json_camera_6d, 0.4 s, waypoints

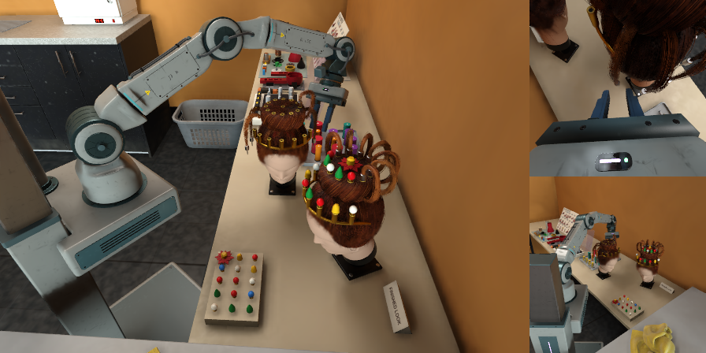R 162 -151 1017, -24 95 19, -85 -30 43, 29. Base. Camera 674, -2 -79 -61
{"arm": {"position": [0.162, -0.151, 1.017], "rotation": [-0.467, 0.061, -0.882, -0.852, -0.299, 0.430], "gripper": 0.029}, "base": [0.000, 0.000, 0.000]}

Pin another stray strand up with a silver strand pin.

{"arm": {"position": [0.160, -0.141, 1.020], "rotation": [-0.497, 0.057, -0.866, -0.830, -0.323, 0.455], "gripper": 0.029}, "base": [0.000, 0.000, 0.000]}
